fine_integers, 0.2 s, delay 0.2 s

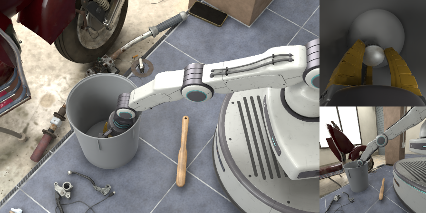R 600 -142 52, 19 -5 -98, 76 -62 18, 55. Camera 580 711 1687, -8 -51 -86, -99 13 1
59978,-14169,5200,27038,13040,2306,5511

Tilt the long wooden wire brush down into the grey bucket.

60005,-14146,5177,27046,13052,2279,6882
